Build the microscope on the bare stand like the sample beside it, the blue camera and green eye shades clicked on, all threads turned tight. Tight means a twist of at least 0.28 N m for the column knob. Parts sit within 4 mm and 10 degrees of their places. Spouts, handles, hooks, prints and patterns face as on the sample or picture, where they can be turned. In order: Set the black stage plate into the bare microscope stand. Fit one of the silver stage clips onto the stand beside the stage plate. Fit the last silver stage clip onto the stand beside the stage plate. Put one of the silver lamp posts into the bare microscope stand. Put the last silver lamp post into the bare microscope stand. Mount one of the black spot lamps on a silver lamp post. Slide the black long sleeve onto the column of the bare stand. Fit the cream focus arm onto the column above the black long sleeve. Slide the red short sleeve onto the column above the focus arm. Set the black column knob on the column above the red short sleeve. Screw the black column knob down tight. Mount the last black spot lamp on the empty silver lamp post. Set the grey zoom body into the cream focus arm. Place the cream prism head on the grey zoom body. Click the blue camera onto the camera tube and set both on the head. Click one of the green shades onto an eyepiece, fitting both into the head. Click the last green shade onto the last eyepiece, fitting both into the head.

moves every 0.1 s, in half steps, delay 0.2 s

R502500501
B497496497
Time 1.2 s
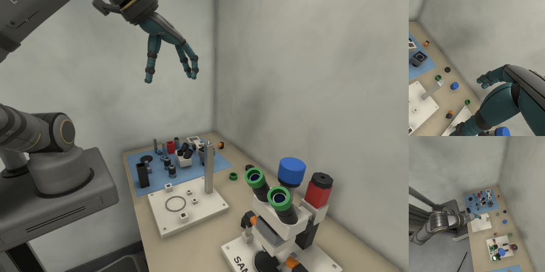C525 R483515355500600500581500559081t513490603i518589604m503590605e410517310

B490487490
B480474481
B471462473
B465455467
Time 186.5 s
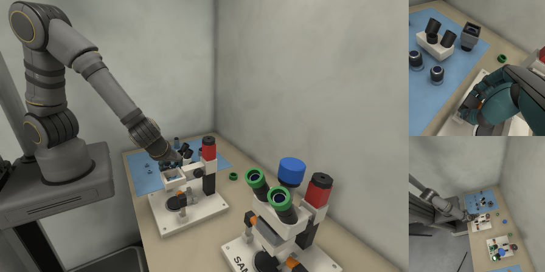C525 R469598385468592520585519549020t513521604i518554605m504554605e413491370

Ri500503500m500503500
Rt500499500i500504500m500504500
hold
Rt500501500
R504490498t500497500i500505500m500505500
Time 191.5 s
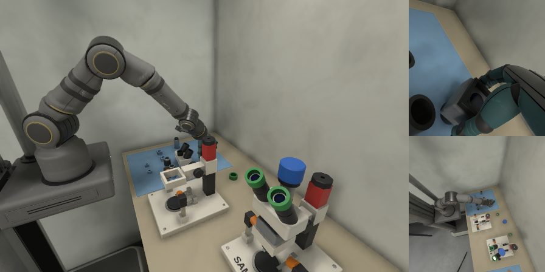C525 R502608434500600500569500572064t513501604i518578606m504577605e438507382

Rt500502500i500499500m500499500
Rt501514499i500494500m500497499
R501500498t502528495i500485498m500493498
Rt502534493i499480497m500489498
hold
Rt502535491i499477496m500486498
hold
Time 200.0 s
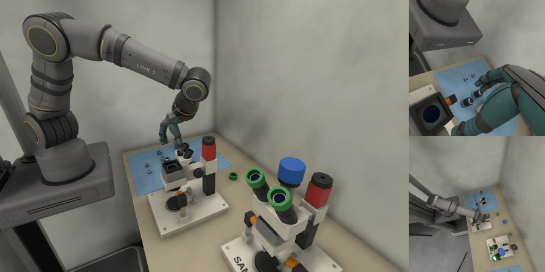C525 R476570382502600495422505563071t513497604i518581606m503581605e424497367

R499534594494452501500
R499534594492452501500
R501534596492452501500
R499534597492452501500
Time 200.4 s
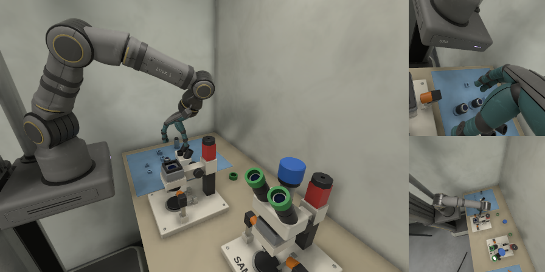C525 R475576399503600491407506536071t513498604i518581606m503581605e431500372

R499534597493452502500
R498534596492452504500
R501534596492452504500
R499536594492452504500
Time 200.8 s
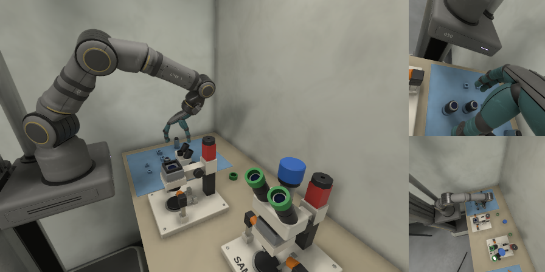C525 R475582415505599488401506510071t513498604i518581606m503581605e438507381

R500538593492452504500
R498540586492454504500
R500544577492456504500
R500546557492462504500
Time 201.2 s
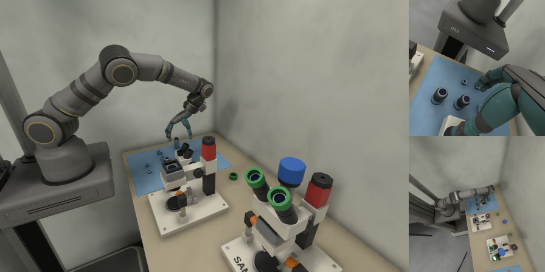C525 R475588430506599484402503483071t513498604i518581606m503581605e444517393

R499546534495470504500
R501536516496480502500
R500522503
hold
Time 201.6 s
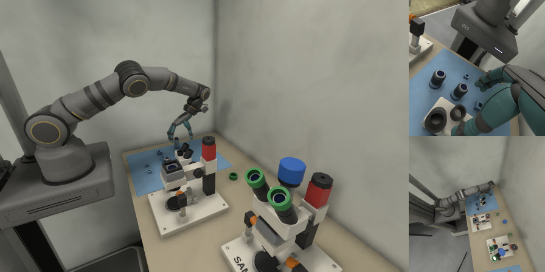C525 R475594437507598482406500466071t513498604i518581606m503581605e446526402

hold
hold
hold
R500514500
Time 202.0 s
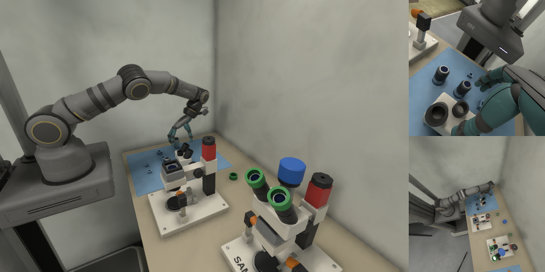C525 R475596437507598481407500463071t513498604i518581606m503581605e446527403

R500528500
R500538500
R503540500
R501542498
R501542498
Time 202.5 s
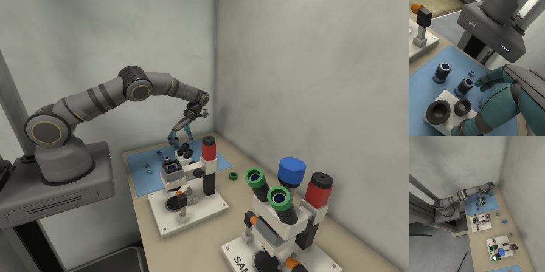C525 R475600437507598481407500463071t513498604i518581606m503581605e447529404

R501542498
R501542498
R501542498
R500542500
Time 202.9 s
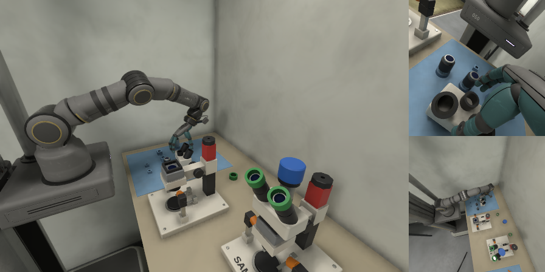C525 R475607437507598481407500463071t513498604i518581606m503581605e448533405

R500538500
R500534500
hold
R498512499
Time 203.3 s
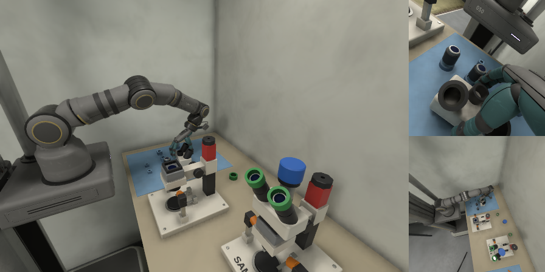C525 R475614437507598481407500463071t513498604i518581606m503581605e448537406

hold
Rt500503500i500498500m500497500
Rt500509500i500493500m500492500
Rt500512500i500489500m500488500
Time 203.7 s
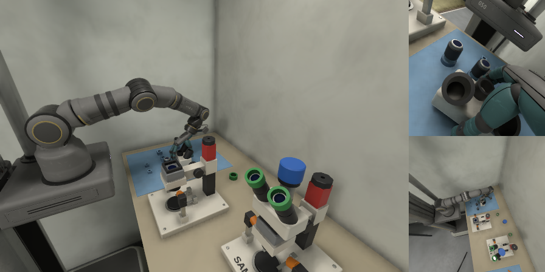C525 R475616437507598481407500463071t513498604i518581606m503581605e448537406

Rt500512500i500489500m500488500
Rt500509500i500490500m500495500
Rt500511500i500495500
Rt501525497i500488499m500493499
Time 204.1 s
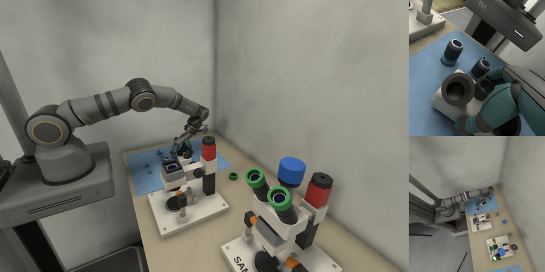C525 R475616437507598481407500463052t513506605i518571606m503571606e448537406

Rt503536492i499481497m500489498
Rt503534492m500489497
Rt503535491i499478496m500486497
Ri500478496
hold
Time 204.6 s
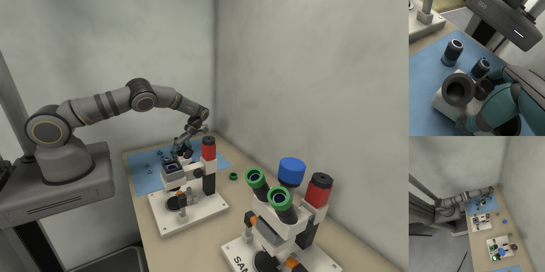C525 R475616437507598481407500463049t513509605i517570606m503571605e448537406

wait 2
R503482500500502500500
R503466500501504498500
R501448498504514498500
R500438497505526496500
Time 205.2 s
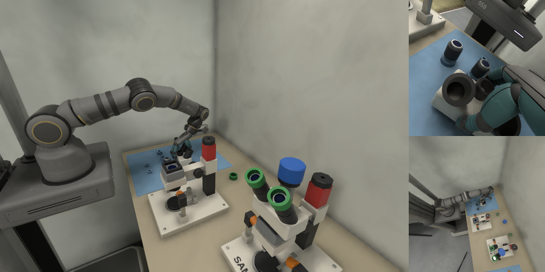C525 R476614437507598481407500465049t513509605i518570606m503571605e448536405

R500428497508538496500
R499426494508546496500
R500430487509550494500
R500438480509552494500
